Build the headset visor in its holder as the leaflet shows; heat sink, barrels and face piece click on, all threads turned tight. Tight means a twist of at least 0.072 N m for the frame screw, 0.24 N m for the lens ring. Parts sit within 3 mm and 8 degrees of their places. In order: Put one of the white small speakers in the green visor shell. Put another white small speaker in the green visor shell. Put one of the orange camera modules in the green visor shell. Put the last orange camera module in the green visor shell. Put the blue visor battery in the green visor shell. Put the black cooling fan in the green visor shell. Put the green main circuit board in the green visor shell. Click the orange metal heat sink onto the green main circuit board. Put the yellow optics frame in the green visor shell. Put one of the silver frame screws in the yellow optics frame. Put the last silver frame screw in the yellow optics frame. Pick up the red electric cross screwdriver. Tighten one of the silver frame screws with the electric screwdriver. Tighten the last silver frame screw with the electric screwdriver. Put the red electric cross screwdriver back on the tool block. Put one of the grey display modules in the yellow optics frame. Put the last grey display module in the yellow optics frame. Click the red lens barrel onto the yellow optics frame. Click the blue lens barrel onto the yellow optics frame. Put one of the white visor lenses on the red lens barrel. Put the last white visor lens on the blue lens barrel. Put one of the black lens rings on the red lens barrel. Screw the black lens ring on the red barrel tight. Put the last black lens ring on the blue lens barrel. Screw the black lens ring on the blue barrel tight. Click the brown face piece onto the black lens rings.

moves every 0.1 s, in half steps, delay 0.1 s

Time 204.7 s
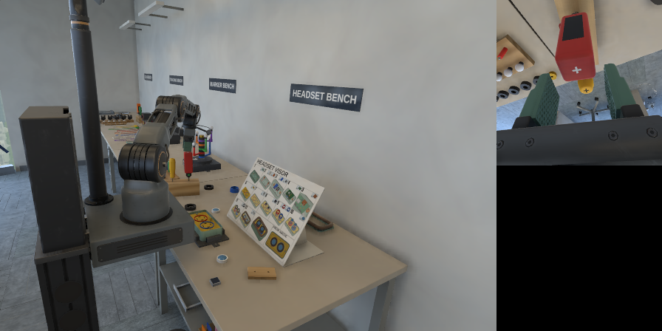C517 R427594612488599497526501404054e429535529

hold
hold
hold
hold
B496500500
B485500500
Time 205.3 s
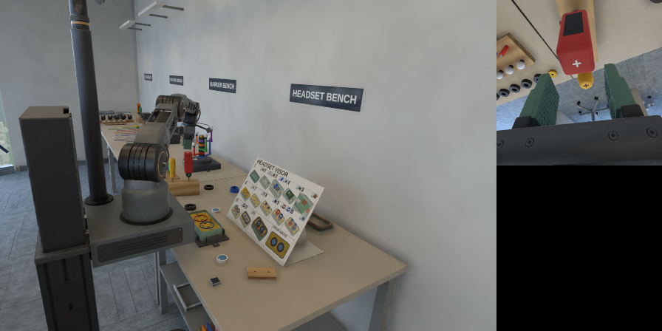C517 R427593612488599497526500404054e429535528

B471500500
B457500500
B448500500
B444500500
B445500500
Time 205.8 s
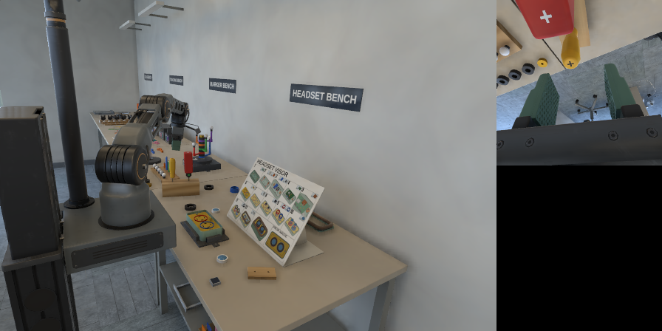C517 R409593601488599497526500404054e409535516

B451500500
B461500500
B474500500
B489500500
hold
